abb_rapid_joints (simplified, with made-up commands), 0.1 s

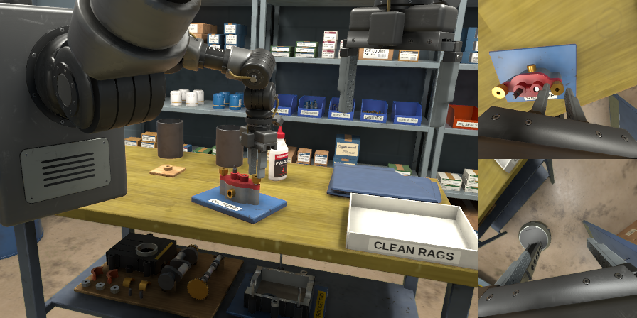R joints 5 134 7 122 -72 43 130, 329 -481 1347, 0 0 -100, 0 -100 0, 110. L joints 98 -13 -117 45 -74 26 139, 619 -3 1085, 0 0 -100, -20 -98 0, 30. Torso joints 888. Camera -160 -701 1422, 68 67 -28, 71 -71 3
T_ROB_R: MoveAbsJ [4.6,134.5,7.2,121.6,-72.2,43.2,129.8], v10, fine, tool0;
T_ROB_R: g_MoveTo 110.0;
T_ROB_L: MoveAbsJ [97.7,-13.3,-117.5,45.2,-73.8,25.6,139.1], v10, fine, tool0;
T_ROB_L: g_MoveTo 29.6;
Set_torso [888.0];

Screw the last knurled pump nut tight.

T_ROB_R: MoveAbsJ [4.6,134.5,7.2,121.5,-72.2,43.2,129.7], v10, fine, tool0;
T_ROB_L: MoveAbsJ [95.0,-13.8,-111.4,40.3,-78.8,20.1,160.2], v300, fine, tool0;
